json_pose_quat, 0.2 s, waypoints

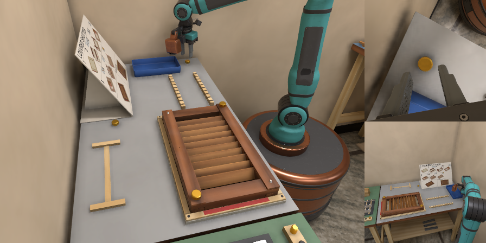R 563 -269 56, -10 -10 -99, -70 71 0, 38. Camera 793 966 607, -13 -77 -62, -99 16 2
{"arm": {"position": [0.563, -0.269, 0.056], "rotation": [0.063, 0.380, -0.922, 0.027], "gripper": 0.038}}

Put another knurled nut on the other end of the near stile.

{"arm": {"position": [0.563, -0.268, 0.052], "rotation": [0.065, 0.376, -0.924, 0.024], "gripper": 0.039}}
